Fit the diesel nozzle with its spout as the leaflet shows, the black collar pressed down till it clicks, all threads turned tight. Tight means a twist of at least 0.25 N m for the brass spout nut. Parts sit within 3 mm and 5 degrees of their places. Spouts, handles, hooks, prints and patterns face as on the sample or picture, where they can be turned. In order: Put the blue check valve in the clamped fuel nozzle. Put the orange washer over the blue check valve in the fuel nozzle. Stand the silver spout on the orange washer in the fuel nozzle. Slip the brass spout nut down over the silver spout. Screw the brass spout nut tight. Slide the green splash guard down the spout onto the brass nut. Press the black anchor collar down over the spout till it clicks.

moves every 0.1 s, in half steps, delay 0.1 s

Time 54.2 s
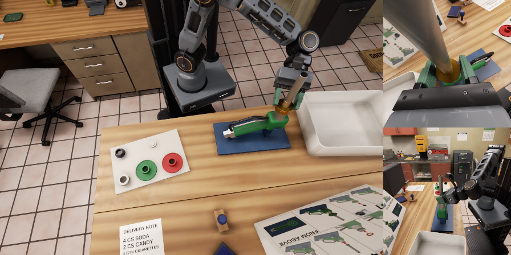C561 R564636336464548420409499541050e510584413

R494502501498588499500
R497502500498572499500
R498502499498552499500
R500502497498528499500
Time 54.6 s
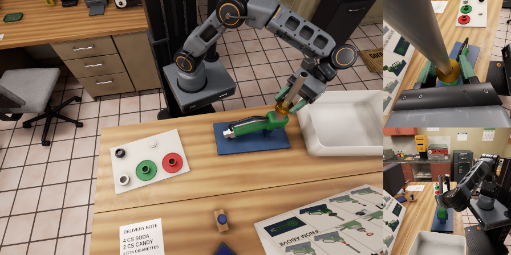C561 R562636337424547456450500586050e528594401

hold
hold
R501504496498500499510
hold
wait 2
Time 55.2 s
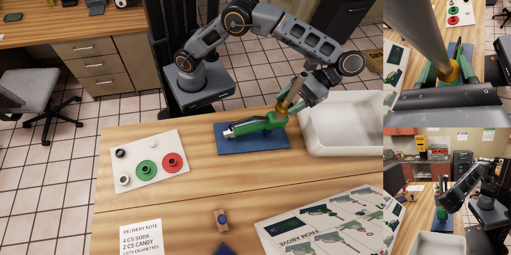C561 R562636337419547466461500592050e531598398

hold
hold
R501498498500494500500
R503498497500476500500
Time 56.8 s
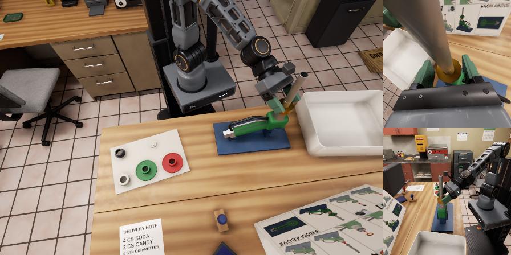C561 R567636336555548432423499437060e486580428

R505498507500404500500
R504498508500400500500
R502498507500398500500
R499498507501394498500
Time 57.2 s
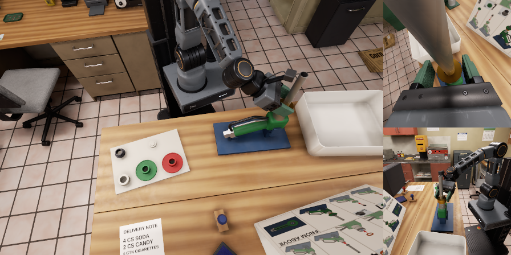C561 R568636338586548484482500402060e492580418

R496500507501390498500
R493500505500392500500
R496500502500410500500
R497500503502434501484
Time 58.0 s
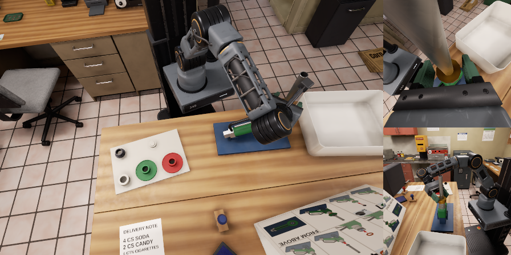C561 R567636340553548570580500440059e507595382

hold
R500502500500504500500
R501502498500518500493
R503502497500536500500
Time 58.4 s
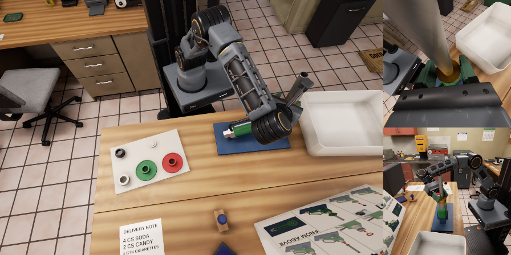C561 R567636340553547570580500440050e507595382

R505502497500560500504
R505502494500578500500
R505502494500588500500
R504502493500590500500
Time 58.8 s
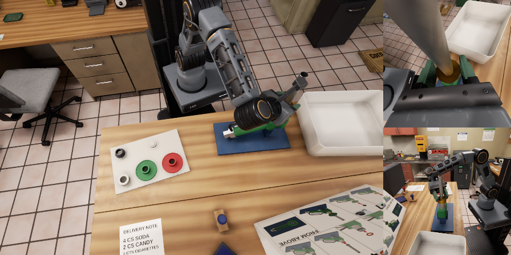C561 R567636339577547543549500413050e501587394

R504502493500590500500
R504502493502590501500
R501502493502590501500
R501502493501590498500
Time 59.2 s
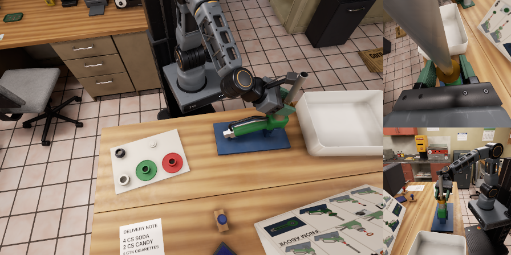C561 R568636337587548486484500401050e492580417

R498502493501590498500
R497504495503588500500
R495504493504588498500
R494504495504590498500
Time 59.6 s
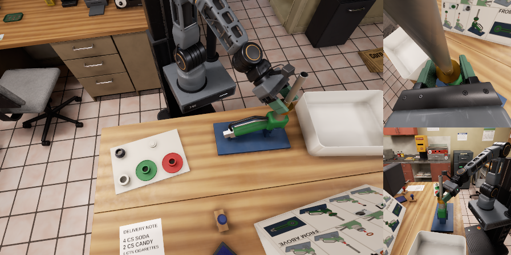C561 R567636336560547435427499432050e486580428

R493504496503590497500
R493504496503588497500
R491504498503590497500
R492504501501590498500
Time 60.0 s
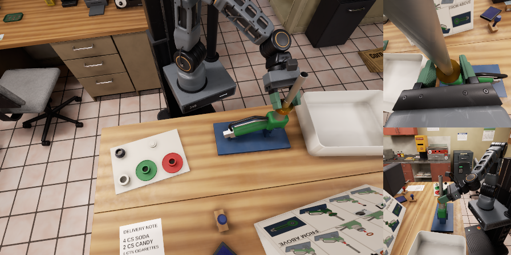C561 R565636335507548412400499492050e494580421

R492504501500590497500
R492504504500590497500
R492504504500590497500
R493504505500588497500
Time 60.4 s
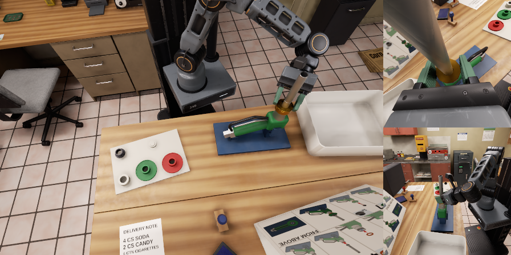C561 R563636336451548427417500555050e515586411

R495504506500572500500
R496504505500552500500
R497504503500530500500
hold
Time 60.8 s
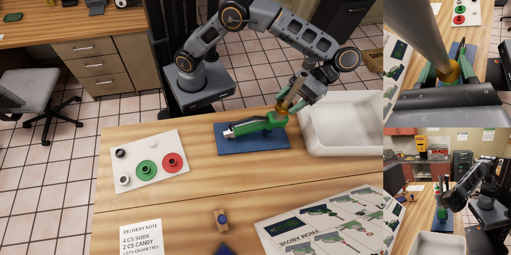C561 R562636337421548461456500590050e530596400

hold
R499504502500502500510
hold
hold
hold
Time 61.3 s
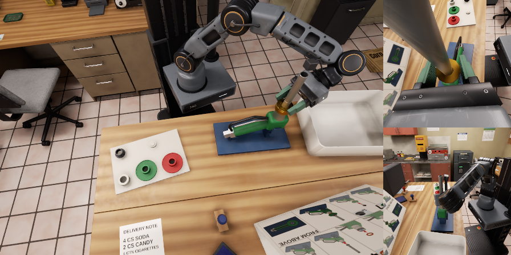C561 R562636337419548465461500592050e531597399

hold
R500500500
R500500500498498499500
R501500498500480500500
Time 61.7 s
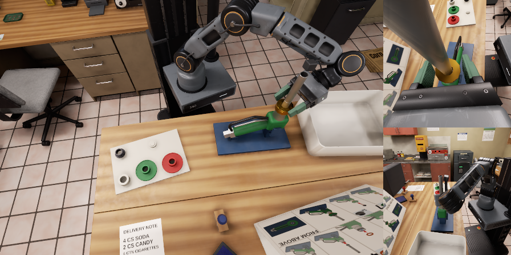C561 R562636337419548466461500592060e531597399

R503498497500456500500
R504498495498428499500
R506498492498404499500
R507498495500394500500
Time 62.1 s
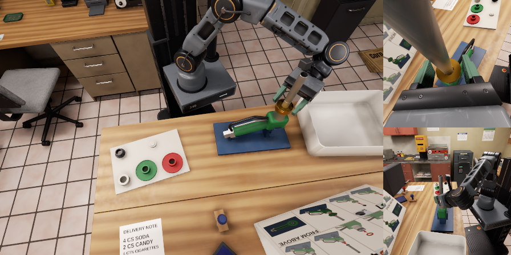C561 R563636336439548436428501569060e524590405

R510500498500390500500
R511500499500392500500
R510500500498396499500
R512500502498400499500
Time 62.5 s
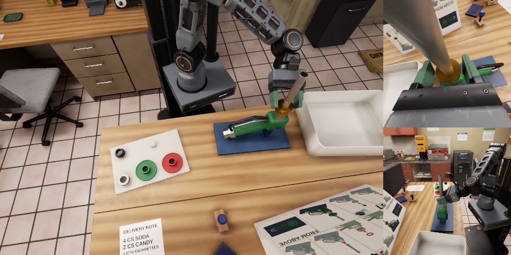C561 R565636335504548412400500496060e499581419

R509498505499404502500
R509498505499408502500
R506498505500410500500
R506498505500408500500
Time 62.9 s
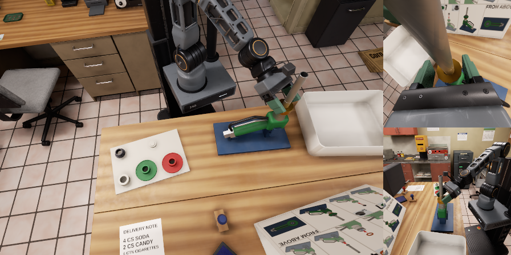C561 R567636336560548436427499432060e486580428

R505498507500406500500
R503498505500402500500
R502500507500398500500
R499500507501394498500
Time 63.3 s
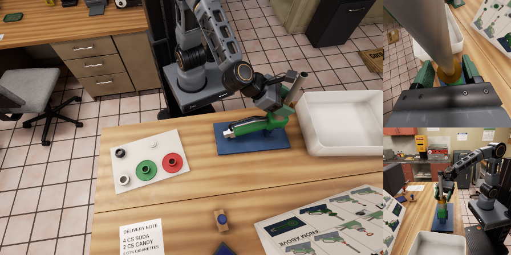C561 R568636338587549490489500401060e492580418

R496500507501390498500
R493500505500392500500
R495500503500410500500
R499500502500432500484
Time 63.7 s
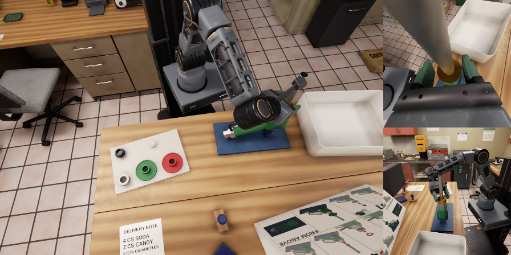C561 R567636340568548555563500422060e501588392

R499500502500460500500
hold
R500500500501498498500
hold
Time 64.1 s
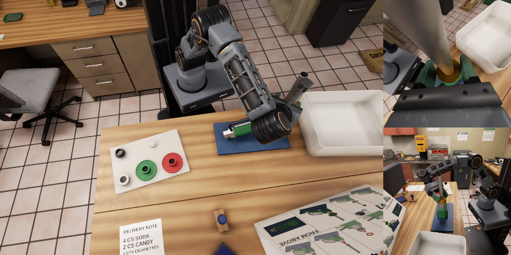C561 R567636340553548570580500440051e507595382

hold
R500500500
R501500498500516500493
R503500500500534500500
R505500497500558500504
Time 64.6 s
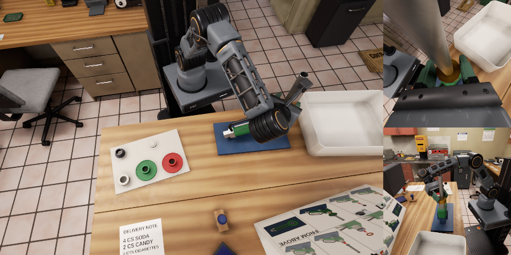C561 R567636340558548566575500434050e507594383

R507500495500578500500
R505500494500588500500
R505500494501590498500
R505500494501590498500
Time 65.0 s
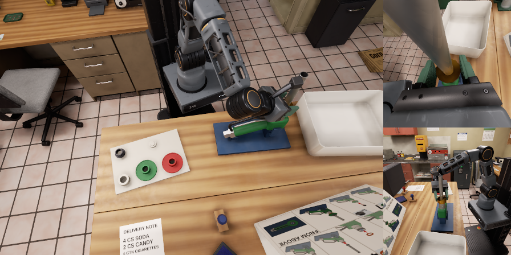C561 R567636338584548524527500404050e498585399

R504500493500588500500
R502502494500588500500
R501502493501588498500
R499502492501588498500
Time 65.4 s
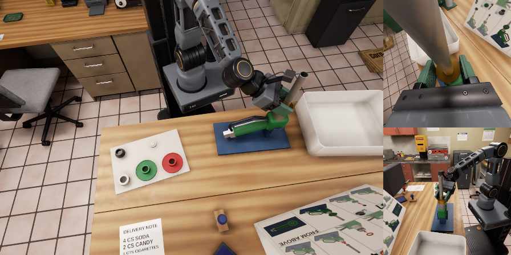C561 R567636337581548466462500408050e491580421

R498502493503588500500
R497502495503590500500
R495502496504588498500
R495502496503588497500
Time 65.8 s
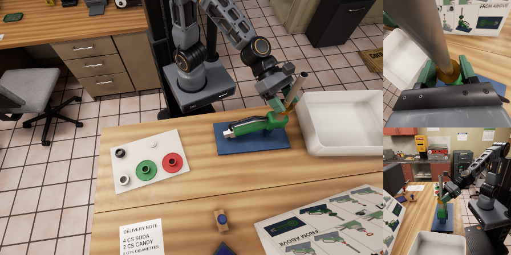C561 R566636335542548423413499451050e486580428

R493504496503588497500
R493504496503590497500
R493504499500590497500
R492504501500590497500
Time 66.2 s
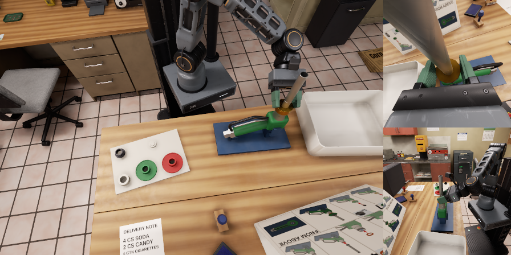C561 R564636335487548413401499515050e499581419

R492504501500590497500
R492504504500590497500
R493504505498588499500
R495504506500574500500
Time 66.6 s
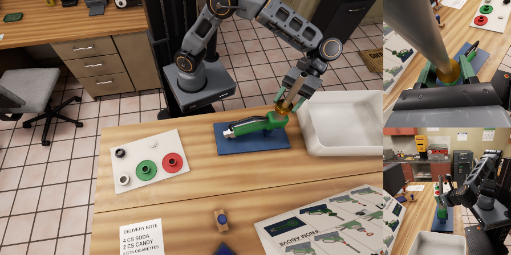C561 R563636336436548440431500573050e520588408

R496504505500556500500
R497504503500534500500
hold
hold
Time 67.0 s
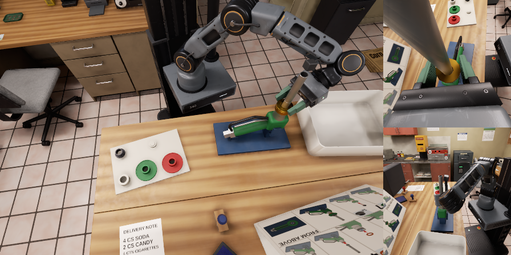C561 R562636337419548465461500592050e531597399

R500504500500500500510
hold
hold
hold
hold
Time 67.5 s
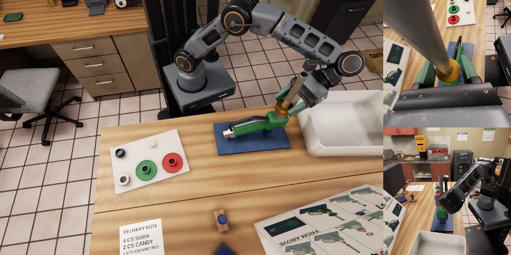C561 R562637337419548465461500592060e531597399

R500498500500482500500
R503498497500458500500
R504498495498430499500
R506500492498406499500
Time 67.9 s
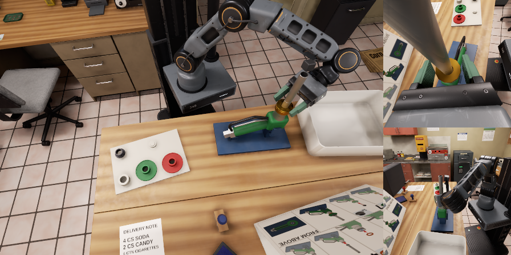C561 R562637337425548454448500585060e528594402

R507498495500394500500
R508498496500390500500
R510500498498392499500
R511500499498394499500
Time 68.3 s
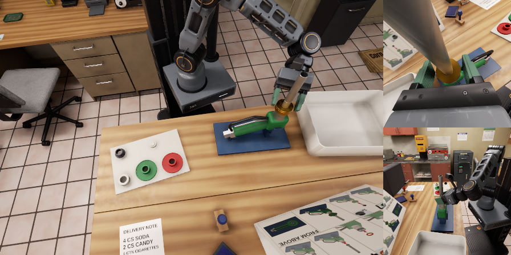C561 R564636335476548415404500527060e506582416

R510500503500398500500
R509498505500404500500
R509498505499406502500
R508498506499406502500
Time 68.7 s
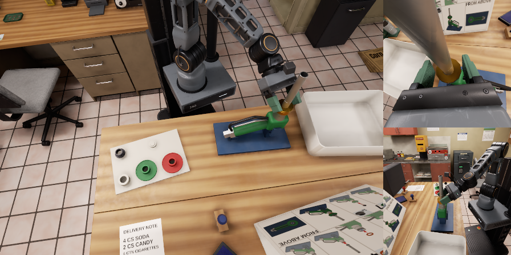C561 R566637336541548423412500453060e487580426

R506498505500408500500
R505498507500406500500
R503498505500402500500
R502498507500396500500
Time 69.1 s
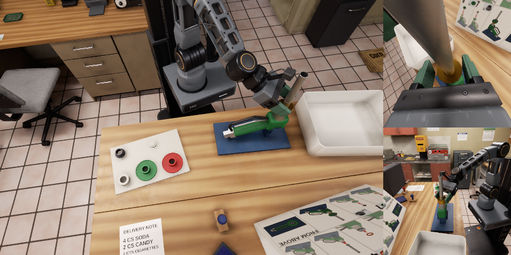C561 R568637337581549467462499407060e490580423

R498500506501392498500
R495500506501390498500
R495500506500392500500
R496500505500408500500
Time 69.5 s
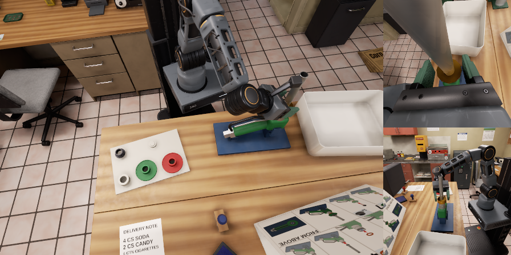C561 R567636339581548534539500408060e499585398

R497502503500432500484
R499500502501460498500
R500500500
hold
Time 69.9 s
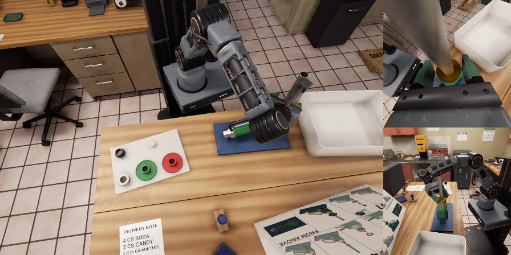C561 R566637340553548570580500439060e507595382

hold
hold
R500500500500502500493
R501500498500516500500
R503500500500534500500
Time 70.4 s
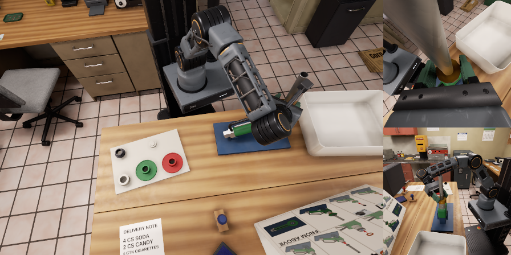C561 R567637340553548570580500440050e507595382

R505500497500558500504
R507500495500576500500
R505500494500586500500
R505500494500590500500
